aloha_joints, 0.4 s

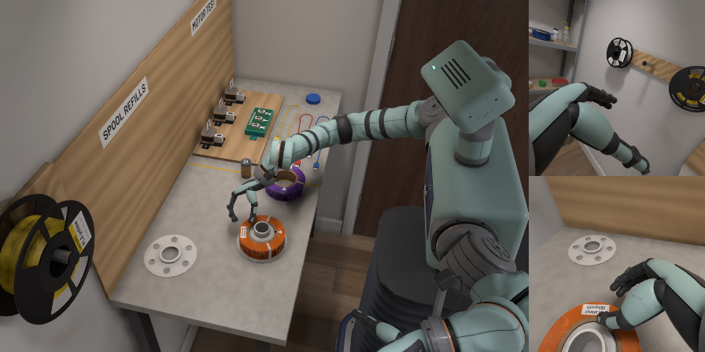R joints 61 31 -46 98 67 -78 112, 551 31 918, -9 66 -74, 97 -11 -22, 35, tips 12 15 105, 18 62 105, 4 63 105. L joints -57 53 101 141 102 -63 119, 275 475 1216, 85 -34 -41, -39 -92 -5, 81, tips 13 10 103, 18 -89 104, 3 -89 105. Torso joints 220. Base. Camera 315 813 1839, 16 -71 -68, -98 -22 0
[-0.997, 0.928, 1.768, 2.463, 1.783, -1.108, 2.074, 1.00, 0.013, 0.010, 0.103, 0.018, -0.089, 0.104, 0.003, -0.089, 0.105, 1.068, 0.543, -0.796, 1.707, 1.165, -1.367, 1.948, 0.43, 0.012, 0.015, 0.105, 0.018, 0.062, 0.105, 0.004, 0.063, 0.105, 0.220, 0.000, 0.000, 0.000]

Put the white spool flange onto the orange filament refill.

[-0.998, 0.927, 1.769, 2.464, 1.783, -1.108, 2.076, 1.00, 0.013, 0.010, 0.103, 0.018, -0.089, 0.104, 0.003, -0.089, 0.105, 1.096, 0.677, -0.719, 1.826, 1.264, -1.469, 2.048, 0.43, 0.012, 0.015, 0.104, 0.018, 0.062, 0.105, 0.004, 0.063, 0.105, 0.220, 0.000, 0.000, 0.000]
